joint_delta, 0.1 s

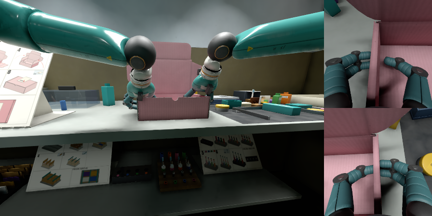R joints 104 64 -70 106 -126 69 -24, 653 -148 33, 62 7 -78, 12 -99 0, 4, tips 0 -12 128, 12 9 130, -12 9 130. L joints 114 49 -84 110 -140 89 6, 621 84 28, 73 15 -67, 12 -99 -9, 23, tips 0 21 130, 12 -20 130, -12 -19 130. Torso joints 338. Base. Head 0 12. Camera 181 0 113, 98 0 -20, 0 -100 0

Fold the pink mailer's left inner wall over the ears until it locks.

R497497498495500497498496t500512493i500488493m500489493 L482495477507447500527509t500505500i500496500m500496501 T499 B500500500 E501500
